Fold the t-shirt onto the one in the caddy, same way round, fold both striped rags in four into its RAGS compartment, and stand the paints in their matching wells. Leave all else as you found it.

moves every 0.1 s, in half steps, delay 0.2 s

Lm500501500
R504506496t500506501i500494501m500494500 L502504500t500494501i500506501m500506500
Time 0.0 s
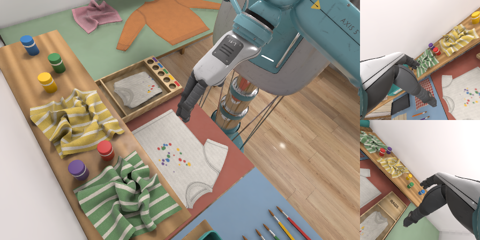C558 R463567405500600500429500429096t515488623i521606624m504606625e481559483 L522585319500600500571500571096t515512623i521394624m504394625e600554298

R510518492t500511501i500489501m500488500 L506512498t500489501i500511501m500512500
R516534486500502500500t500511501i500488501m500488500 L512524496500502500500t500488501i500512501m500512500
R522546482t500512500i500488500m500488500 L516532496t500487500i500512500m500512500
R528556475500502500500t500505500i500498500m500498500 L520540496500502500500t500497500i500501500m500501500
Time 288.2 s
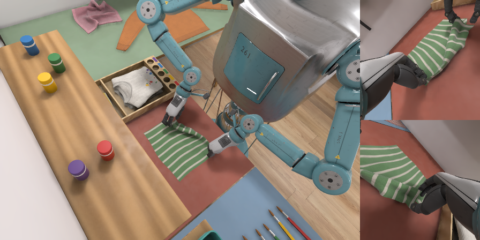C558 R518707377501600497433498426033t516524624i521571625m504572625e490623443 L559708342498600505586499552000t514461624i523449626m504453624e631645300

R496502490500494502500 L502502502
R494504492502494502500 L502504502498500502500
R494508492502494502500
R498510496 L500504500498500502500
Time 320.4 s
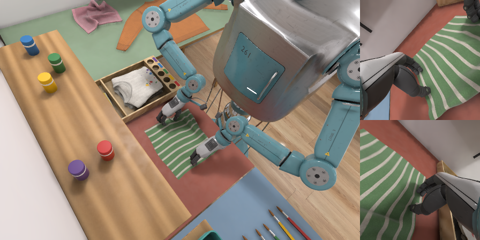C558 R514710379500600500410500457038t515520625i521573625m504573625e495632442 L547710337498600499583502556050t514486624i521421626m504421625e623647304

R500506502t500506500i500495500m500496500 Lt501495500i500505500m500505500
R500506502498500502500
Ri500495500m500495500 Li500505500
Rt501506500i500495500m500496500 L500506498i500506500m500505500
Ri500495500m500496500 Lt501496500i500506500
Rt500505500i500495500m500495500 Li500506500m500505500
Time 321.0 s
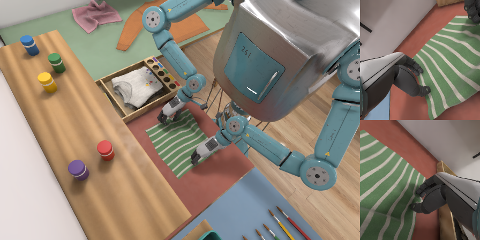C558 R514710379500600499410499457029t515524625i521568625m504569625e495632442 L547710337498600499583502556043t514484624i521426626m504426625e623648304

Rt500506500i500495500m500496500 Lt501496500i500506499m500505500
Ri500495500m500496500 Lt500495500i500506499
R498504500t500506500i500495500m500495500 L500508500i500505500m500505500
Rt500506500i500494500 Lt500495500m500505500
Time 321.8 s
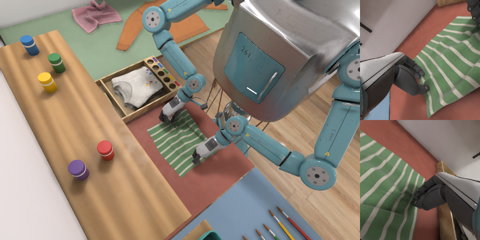C558 R514710379500600499410499457007t515535625i521556626m504558625e495632442 L547710337498600499583502556026t514479624i521439625m505437625e623648304

Rt500502499i500494499m500495500 Lt501495500i500505500m500505500
Ri500494499m500494500 L500508498t500495500i500505500m500505500
Ri499498499m500494499 Lt500495500i500505500m500505500
Rt501504499i499498499m500496499 Lt500494500i500506500m500505500
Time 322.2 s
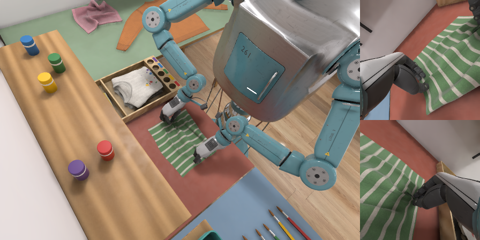C558 R514710379499600499410499457003t515535625i522552626m504553626e495632442 L547710337498600499583502556016t515475624i521445626m505443625e623648304

Rt502515496i499491497m500497498 Lt500494500i500506499m500505500
Rt503525491i498483493m500494496 L502506498t500493500m500505500
R500506502t504533486i497478490m501491494 Lt500494500m500506500
Rt504533485m501489494 Lt500494500
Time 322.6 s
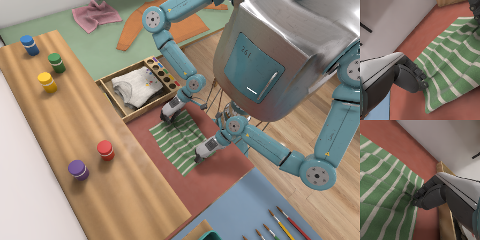C558 R514710379499600499410499457001t515535625i522551626m504551626e495632442 L547710337498600499583502556006t515471624i521451625m505449626e623648304

Rm501490495 Lt500493500
Lt501493498i500503499m500502498
Rt505532486 Lt502482494i499511495m500506496
Lt503472488i498518491m501510494
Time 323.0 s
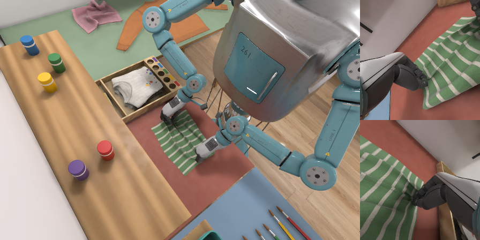C558 R514710379499600499410499457000t513536625i522548625m505551625e495632442 L547710337498600499583502556000t515467625i521452625m504452626e623648304

Lt503469487i497520490m501511494
Lm502509495
Lm502506496
hold
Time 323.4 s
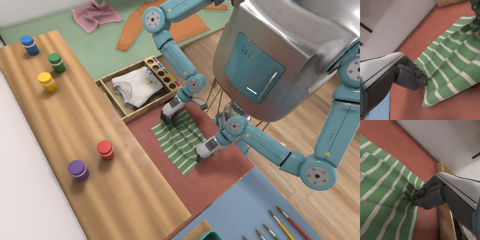C558 R514710379499600499410499457000t513536625i522548625m505551625e495632442 L547710337498600499583502556000t516465625i521452625m504457624e623648304

hold
R498502502 L500502500
R498498502 L500498500
R498492502500498500500 L500492500
R498486500500496500500 L500486498
R498482498500494502500 L498482498500500498500
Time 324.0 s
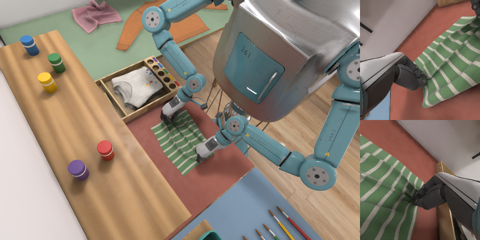C558 R514709379499600499410499457000t513536625i522548625m505551625e495632443 L547710337498600499583502556000t516465625i521452625m503457623e623648304

R498480498500494502500 L498480500
R498478500500496500500 L498478500
R498478500500496500500 L498478498
R498480498500496500500 L498480498
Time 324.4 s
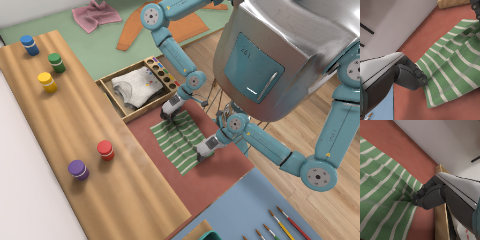C558 R514705379498600499412498453000t513536625i522548625m505551625e494630443 L546706337499600499583502556000t516465625i521452625m503457623e622647303

R498482498500496500500 L498482498
R498486500502496500500 L498486500
R500490500e494488496 L498490500
R500494500500498500500
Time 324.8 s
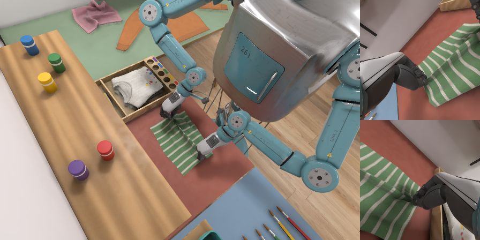C558 R513701379498600499413498451000t513536625i522548625m505551625e492628445 L546701337499600499583502556000t516465625i521452625m503457623e622646302

hold
hold
hold
R500494498 L500492500
